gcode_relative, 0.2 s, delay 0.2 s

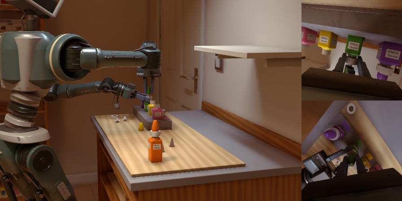R 549 -179 1009, 1 1 -100, 45 -90 -1, 22. L 547 -178 973, 58 -75 -31, 79 61 0, 33. Base. Camera -931 -1433 1320, 75 63 -18, 64 -77 0

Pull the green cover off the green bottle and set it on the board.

T1 G91 G1 X-0.3 Y0.3 Z5.3 A0.0 B0.0 C0.0 S0.0
T2 G91 G1 X0.0 Y0.0 Z0.0 A0.0 B0.0 C0.0 S0.2
